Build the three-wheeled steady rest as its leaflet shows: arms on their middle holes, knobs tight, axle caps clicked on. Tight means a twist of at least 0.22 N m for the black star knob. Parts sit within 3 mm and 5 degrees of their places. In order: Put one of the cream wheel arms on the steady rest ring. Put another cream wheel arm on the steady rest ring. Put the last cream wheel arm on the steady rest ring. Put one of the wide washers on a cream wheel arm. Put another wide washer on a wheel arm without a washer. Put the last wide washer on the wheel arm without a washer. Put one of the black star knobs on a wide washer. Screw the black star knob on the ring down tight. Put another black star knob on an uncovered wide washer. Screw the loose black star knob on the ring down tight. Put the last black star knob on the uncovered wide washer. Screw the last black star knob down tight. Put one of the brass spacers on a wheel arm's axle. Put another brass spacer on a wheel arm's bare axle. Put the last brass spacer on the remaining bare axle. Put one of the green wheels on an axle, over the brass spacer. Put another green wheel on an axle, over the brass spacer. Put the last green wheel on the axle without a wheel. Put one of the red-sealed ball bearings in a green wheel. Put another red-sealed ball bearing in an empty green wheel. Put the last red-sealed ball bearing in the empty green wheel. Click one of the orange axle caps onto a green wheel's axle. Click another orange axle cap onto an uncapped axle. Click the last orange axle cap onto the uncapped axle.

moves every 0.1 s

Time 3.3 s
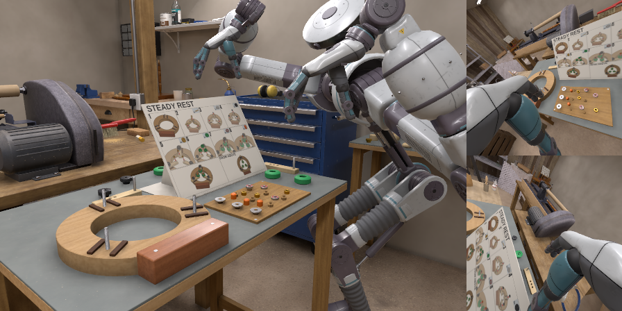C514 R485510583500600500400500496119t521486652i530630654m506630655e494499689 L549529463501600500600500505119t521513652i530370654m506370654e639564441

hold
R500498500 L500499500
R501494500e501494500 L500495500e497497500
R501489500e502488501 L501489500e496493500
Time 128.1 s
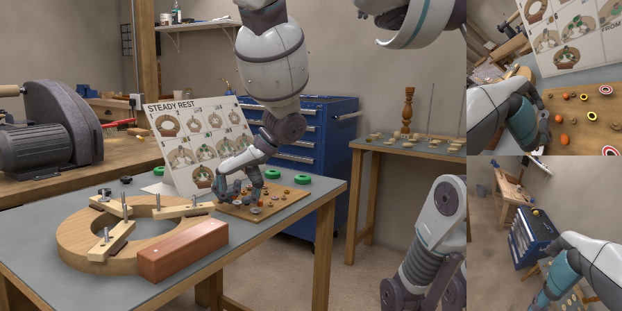C514 R632452628500600500496500600119t521486652i530630654m506630655e736448606 L500589473500600500599500488010t524464633i527422635m509446582e508438412

L500487500
L496483498500498500500
L489480495500495500500
L481479490500493500500
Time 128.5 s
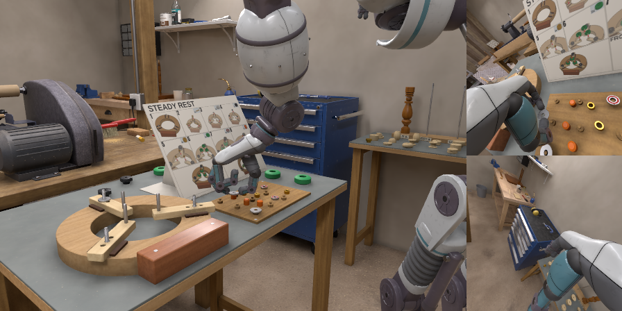C514 R633452628500600500496500600119t521486652i530630654m506630655e736448606 L498583472500600500600500491010t524464633i527422635m509445582e511431411

L473479485500492500500
L466479480501490500500
L461479475501489501500e513472502
L459481471500488501500e510474505
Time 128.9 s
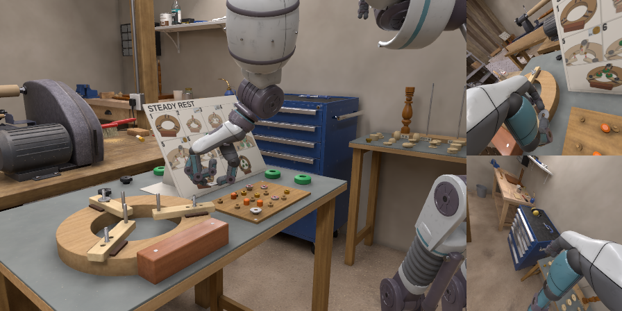C514 R633452628500600500496500600119t521486652i530630654m506630655e736448606 L483573462500600500600500507010t524464633i527422635m509445582e517419410

L459483469500488501500
L460485468500488500500
L461486465500488500500
L462489463500488501500
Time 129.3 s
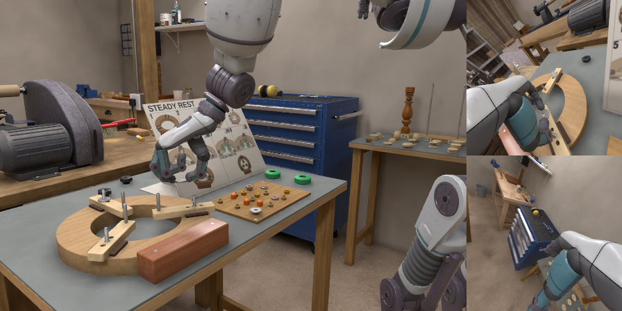C514 R633452628500600500496500600119t521486652i530630654m506630655e736448606 L468568450501600500597499523010t524464633i527422635m509445582e520411413

L464491460500488501500
L466493458500488501500
L468495457499488500500
L470499456499489500500e490498511
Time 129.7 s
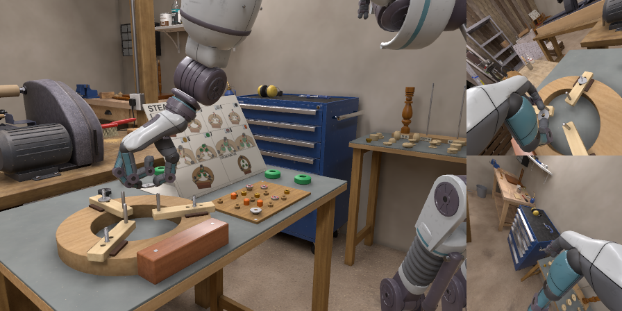C514 R633452628500600500496500600119t521486652i530630654m506630655e736448606 L451565431500600501591499541010t524464633i527422635m509445582e520408415

L472502454499490500500e490503509
L476504455499491501500e491507504
L480508458500492501500e491511502
L485511465500494501500e492514498
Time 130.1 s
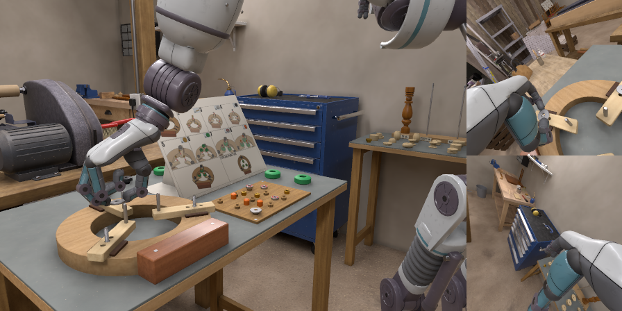C514 R633452628500600500496500600119t521486652i530630654m506630655e736448606 L441567412500600501585499552010t524464633i527422635m509445582e515410418

L489513473e495516496
L493513483499499500500e497515494
L497511490
L499508496
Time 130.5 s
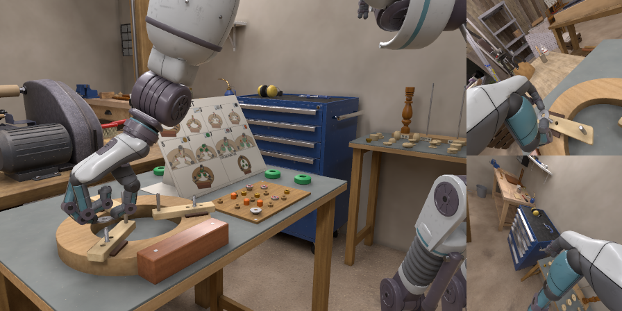C514 R632452628500600500496500600119t521486652i530630654m506630655e736448606 L438572406500600501584499554010t524464633i527422635m509445582e514416416

L500505499
L500503500
hold
hold
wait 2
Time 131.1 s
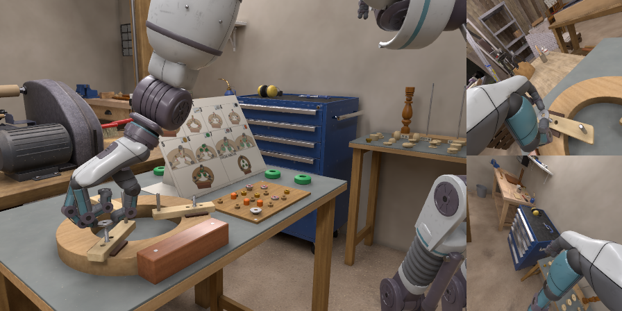C514 R633452628500600500496500600119t521486652i530630654m506630655e736448606 L438574406500600500584500554010t524464633i527422635m509445582e513418415

hold
L500502501t501498499m500499499
L500504502
L500504502
L500503501
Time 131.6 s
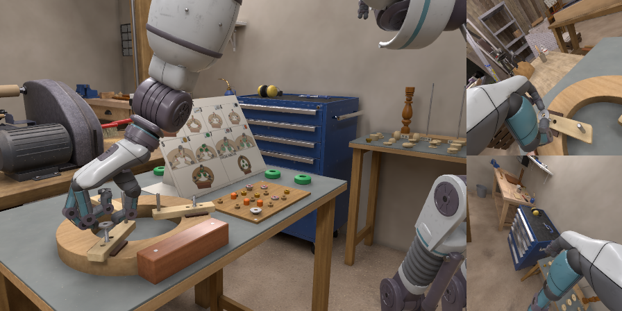C514 R633452628500600500496500600119t521486652i530630654m506630655e736448606 L438575406500600500584500554010t525465633i527422635m509445581e513419415

L501503500
L501504500
L500504500
hold
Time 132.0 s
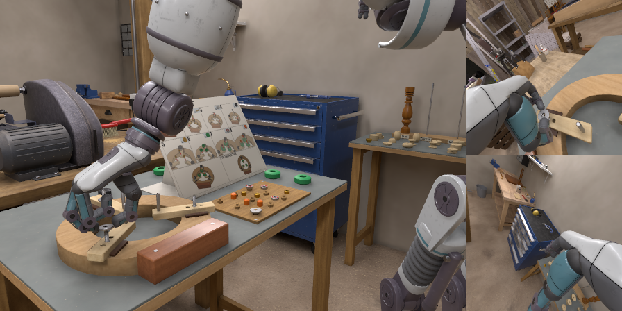C514 R633452628500600500496500600119t521486652i530630654m506630655e736448606 L439576406500600500584500554010t525464633i527422635m509444581e513420414

L500503501
hold
hold
hold
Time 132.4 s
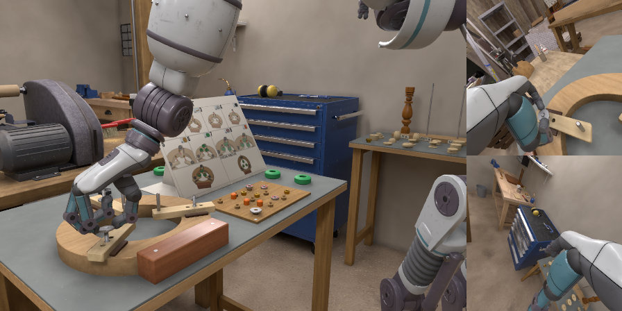C514 R633452628500600500496500600119t521486652i530630654m506630655e736448606 L439577406500600500584500554010t525464633i527422635m509444581e513421414

hold
L500504501
L500508501
L499510501
L499509501
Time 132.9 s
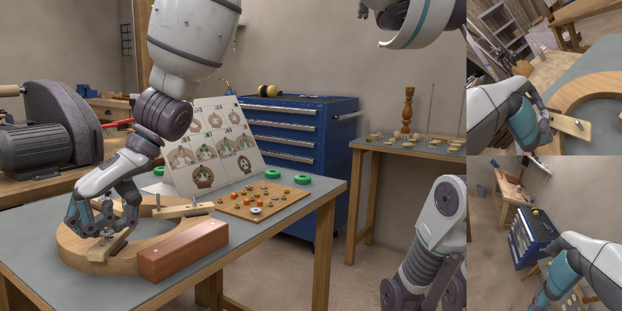C514 R633452628500600500496500600119t521486652i530630654m506630655e736448606 L439579406500600500584500554010t525464633i527422635m509444581e512423413

L500507501
L500505501
L500504500
L500503500
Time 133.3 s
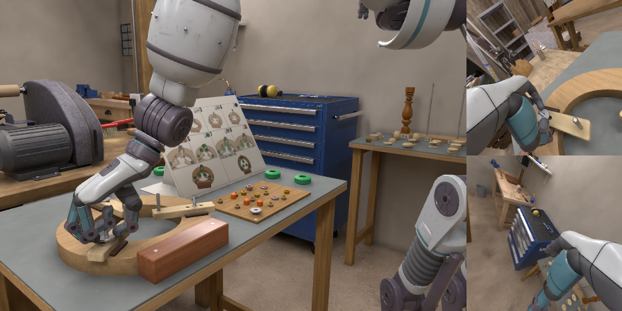C514 R633452628500600500496500600119t521486652i530630654m506630655e736448606 L439582406500600500584500554010t525464633i527422635m509444581e512425413

hold
hold
Lt501499499i500503499
Lt500499500i500501500
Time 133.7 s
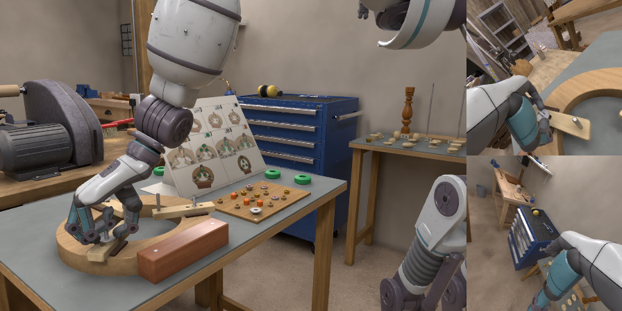C514 R633452628500600500496500600119t521486652i530630654m506630655e736448606 L439582406500600500584500554010t525464633i527422635m509444581e512426413

Lt500501500i500499500
hold
Lt500501500i500499500
Lt500502500i500499500
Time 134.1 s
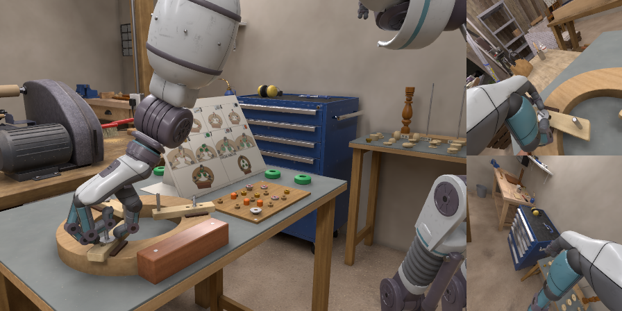C514 R633452628500600500496500600119t521486652i530630654m506630655e736448606 L439582406500600500584500554012t525465633i527421635m509444581e512426413

Lt500504500i500496500
Lt500506501i499491500m500501504
Lt500504500i499493500m500501507
Lt500501500m500500507
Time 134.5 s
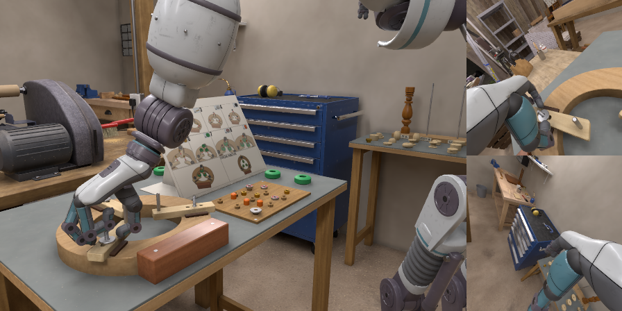C514 R633452628500600500496500600119t521486652i530630654m506630655e736448606 L439582406500600500584500554019t525470634i526415635m509445583e512426413

Lm500500507
L500497500t499499500m500500505
L500493501m500500504
L500488500m500500502
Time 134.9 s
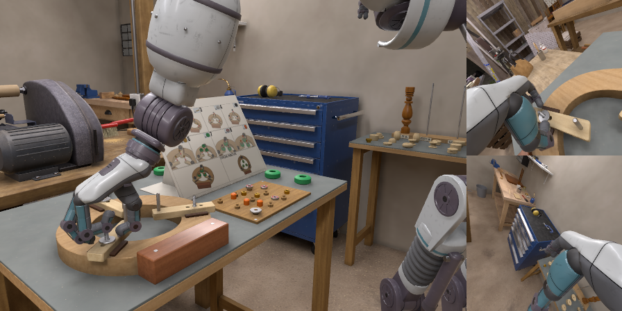C514 R632452628500600500496500600119t521486652i530630654m506630655e736448606 L438581406500600500584500554020t524470633i526413635m509446592e512425413

L501483500t500502500i499499500
L503476501i499498500
L507472502
L517472505e513471504
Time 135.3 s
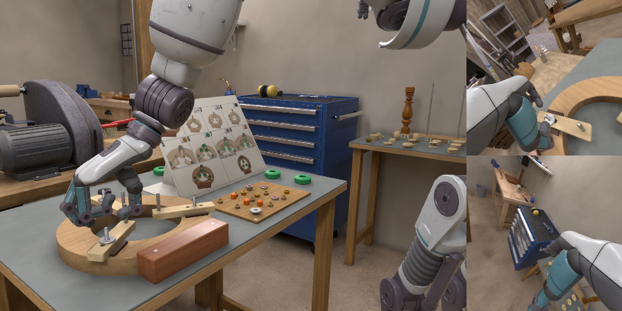C514 R632452628500600500496500600119t521486652i530630654m506630655e736448606 L439573406500600500584500554022t524472633i525412635m509446593e515416414

L529475509
L539482516
L544489520500501500500
L544495526500505499500
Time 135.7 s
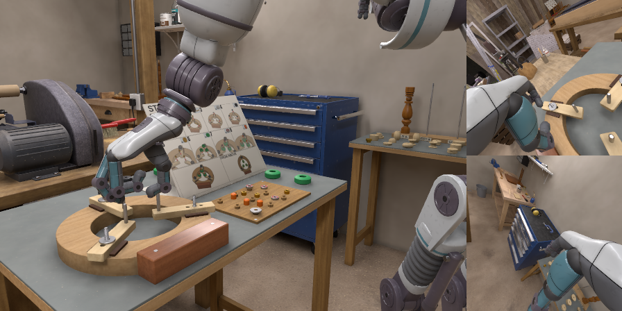C514 R633452628500600500496500600119t521486652i530630654m506630655e736448606 L452563411500600500584501554023t524472633i525411635m509446593e525406411

L543500530501508499500e515491492
L540503535501511499500e506494499
L537505538500513499500e505499497
L534506540500514499500e500501501
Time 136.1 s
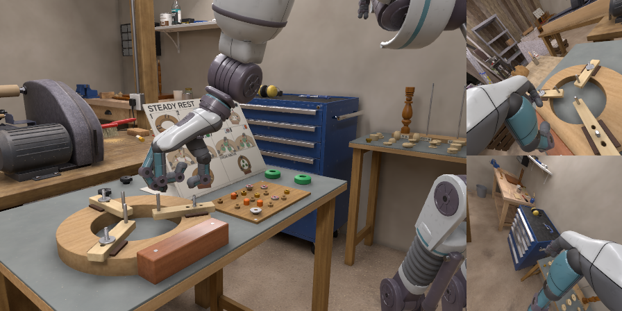C514 R633452628500600500496500600119t521486652i530630654m506630655e736448606 L470563424500600499590501543023t524472633i525411635m509446593e529404408

L533507540501514499500e493501505
L533507540501515499500e493505502
L534507540501515500500e489506505
L535508538500516500500e485506510
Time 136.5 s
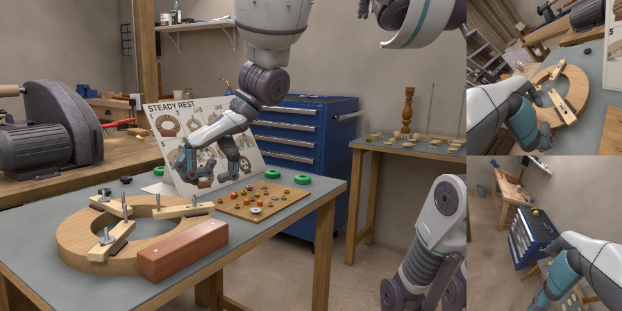C514 R633452628500600500496500600119t521486652i530630654m506630655e736448606 L486566443499600500598501520023t524472633i525411635m509446593e526405410

L537509536500516499500e487510506
L538511533501516499500e490517498
L539514530501515499500e482521504
L535520523500513500500e471526513
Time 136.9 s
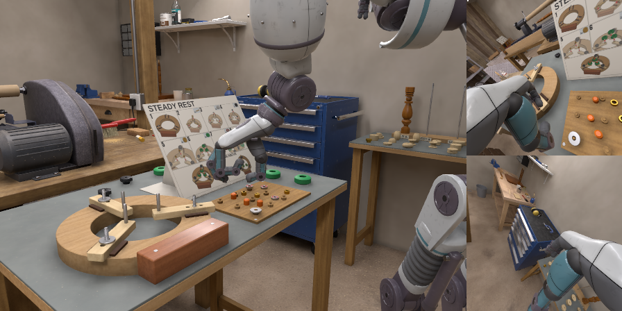C514 R633452628500600500496500600119t521486652i530630654m506630655e736448606 L503570457500600500600500497023t524472633i525411635m509446593e519411412

L528526517500510500500e471533512
L518527512e478535506
L510525506e481530505
L505519502500500499500e479520515
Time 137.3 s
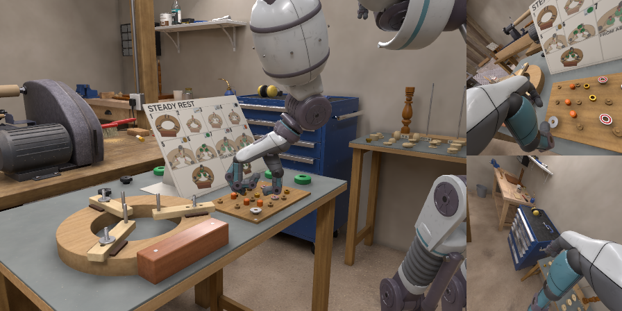C514 R632452628500600500496500600119t521486652i530630654m506630655e736448606 L511579462499600500599501488023t524472633i525411635m509446593e509426416

L502513500e477511524
L501507499e482505522
L500504501e489503514
Le494501507
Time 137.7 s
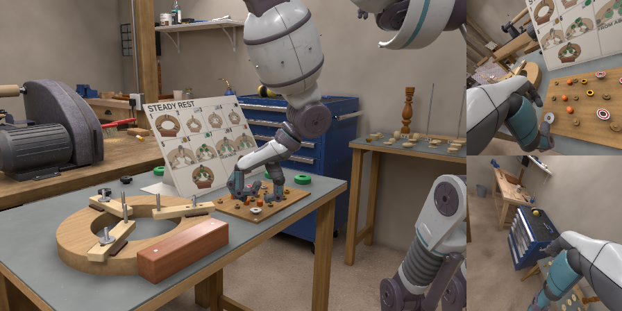C514 R632452628500600500496500600119t521486652i530630654m506630655e736448606 L512584462500600500599500488023t524472633i525411635m509446593e502429424

hold
L500500499
hold
hold
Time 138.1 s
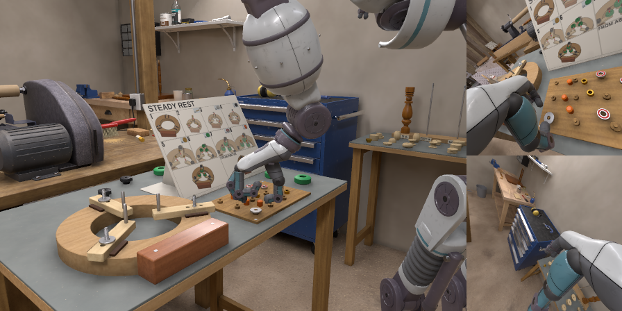C514 R633452628500600500496500600119t521486652i530630654m506630655e736448606 L512584462500600500599500488023t524472633i525411635m509446593e501429425

hold
L500504501e490504514
L500508501e481508527
L499510501e479511531
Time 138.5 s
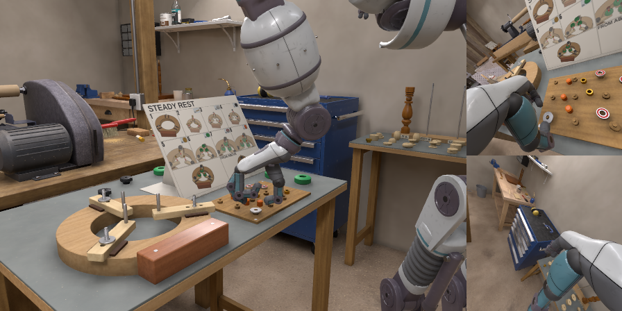C514 R633452628500600500496500600119t521486652i530630654m506630655e736448606 L512586463500600500599500488023t524472633i525411635m509446593e498431430

L499510501e482512527
L500509500e485512522
L501508500e488511519
L501505500e492508514
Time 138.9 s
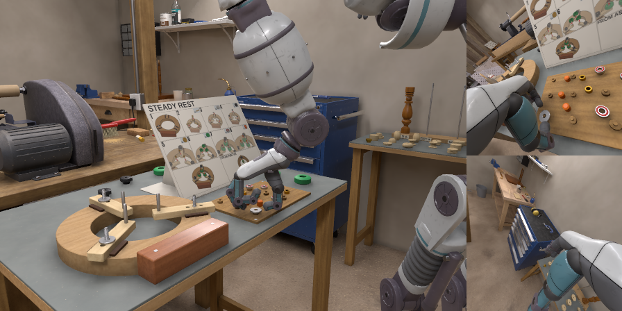C514 R632451628500600501496499600119t521486652i530630654m506630655e736448606 L512590463500600500599500488023t524472633i525411635m509446593e491436440

L500504500e494506510
L499502500e497503505
hold
L500501499
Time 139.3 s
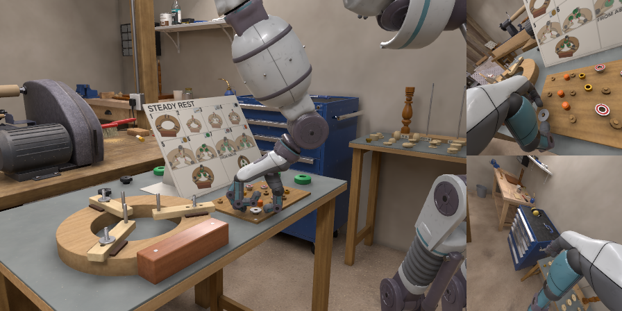C514 R633452628500600500496500600119t521486652i530630654m506630655e736448606 L512591463500600500599500488023t524472633i525411635m509446593e490437443

Lt500498500i500502500
Lt500495500i501505500
Li501505500
Li501505500
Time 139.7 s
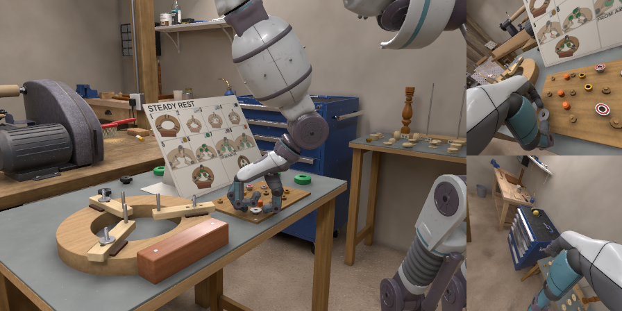C514 R633452628500600500496500600119t521486652i530630654m506630655e736448606 L512591463500600500599500488019t524469633i525414635m509446593e490437443

Li500505500
Lt500499500i500505500
Lt500498500i500505500
Lt500497500i501505500
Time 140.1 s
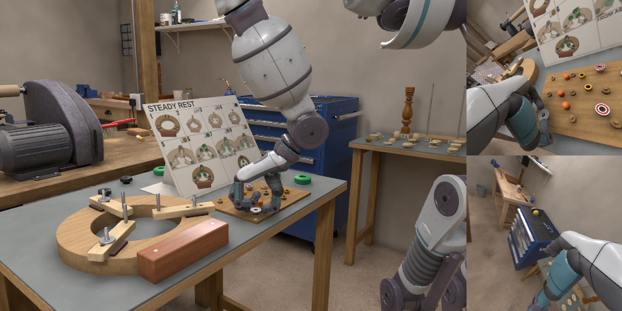C514 R633452628500600500496500600119t521486652i530630654m506630655e736448606 L512591463500600500599500488013t524466633i526421636m509446593e490437443

Lt500498500i500501500
Lt500500499i500502499m500500499
Lt500498499i500503498m500500496
hold
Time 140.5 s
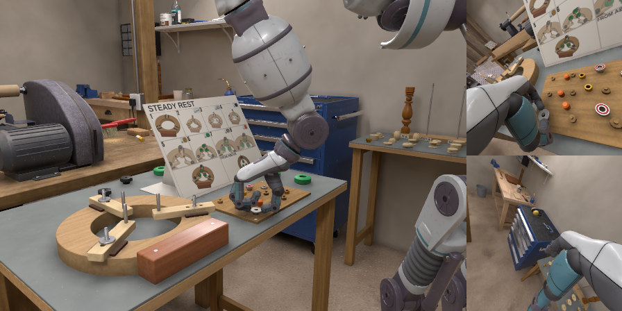C514 R633452628500600500496500600119t521486652i530630654m506630655e736448606 L512591463500600500599500488011t524466633i526422635m509445590e490437443

Lt501496499i501504499m500500496
Lt500497499m500500496
Lm500500496
Lm500500496
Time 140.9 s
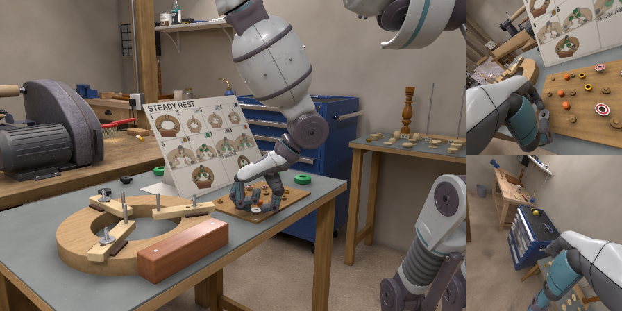C514 R633452628500600500496500600119t521486652i530630654m506630655e736448606 L512591463500600500599500488010t524465633i527423636m509445586e490437443

L500499500m500500496
L500498500
L500495500
L500492500m500499498
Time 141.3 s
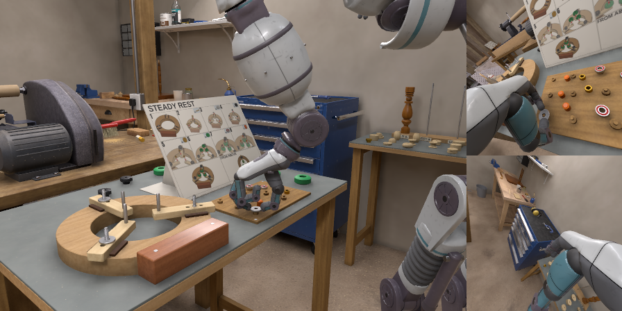C514 R632452628500600500496500600119t521486652i530630654m506630655e736448606 L512590463500600500599500488010t524465633i527423636m509445582e490436442

L500487500
L498485502
L490488506
L478493511
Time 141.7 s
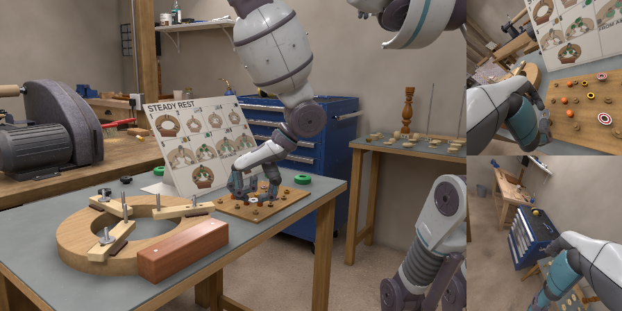C514 R633452628500600500496500600119t521486652i530630654m506630655e736448606 L509584464500600500599500488010t524465633i527423636m509444580e494429439

L467496515
L460496515
L455488511
L453478503
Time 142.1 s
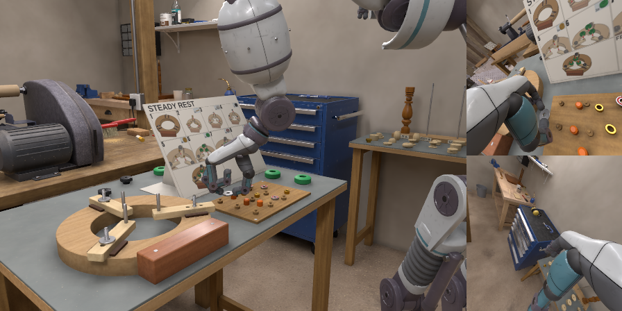C514 R632452628500600500496500600119t521486652i530630654m506630655e736448606 L492581470500600499599499488010t524465633i527423636m509444580e497421439

L456470490e527462482
L463469477e534466471
L473476466e534475469
L481485461e528485473
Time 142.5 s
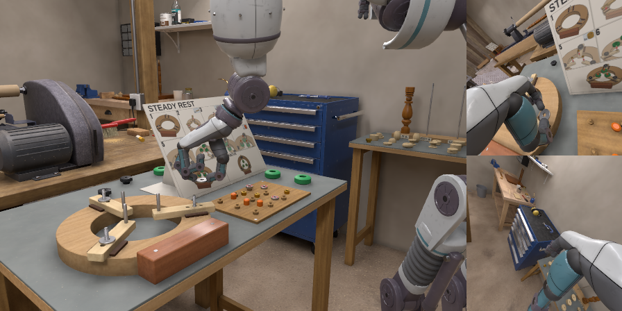C514 R633452628500600500496500600119t521486652i530630654m506630655e736448606 L478571462500600499599500488010t524465633i527423636m509444580e509407430

L488496465e519496477
L493504473501500500500e511503481
L496509483e504508488
L498509491e499509494
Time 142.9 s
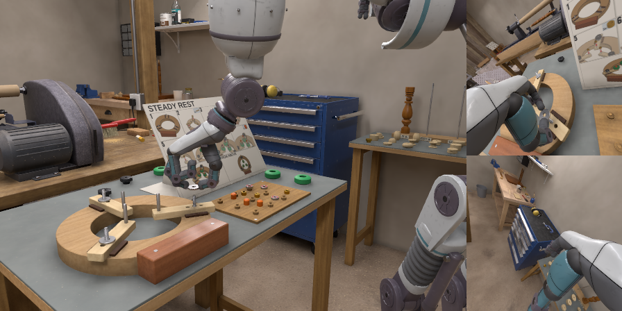C514 R632452628500600500496500600119t521486652i530630654m506630655e736448606 L474572449500600500599500488010t524465633i527423636m509444580e514407422

L500506497e497506498
L500504500e498504500
L500502500e499502501
Le499501501
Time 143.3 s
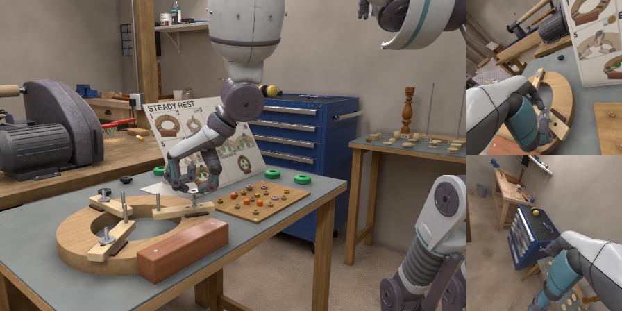C514 R633452628500600500496500600119t521486652i530630654m506630655e736449606 L475573449500600500599500488010t524465633i527423636m509444580e514409421

hold
hold
hold
hold
L500502500
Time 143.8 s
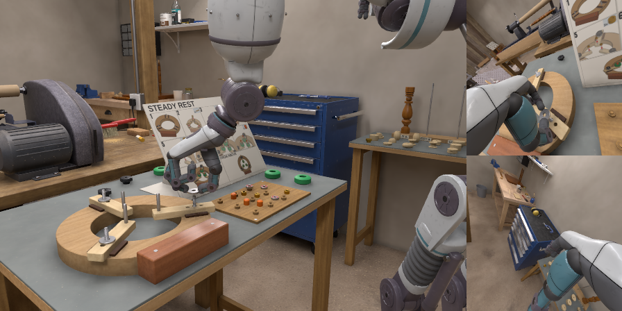C514 R633452628500600500496500600119t521486652i530630654m506630655e736448606 L474573449500600500599500488010t524465633i527423636m509444580e513409421

L500503500
L500503501
L500503500
L500503500
